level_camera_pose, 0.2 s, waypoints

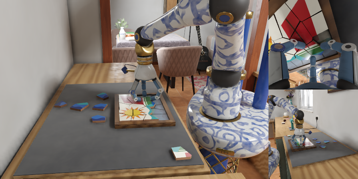R 45 373 827, 3 100 -3, 82 -1 57, 46, tips 0 -32 133, 26 15 132, -27 15 133. Base. Camera 407, 0 37 93, 100 0 0
R511593457503600497582499557046t500500500i500500500m500500500 B500500500

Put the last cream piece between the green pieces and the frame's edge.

R511593457503600497582499557048i501501500m499501500
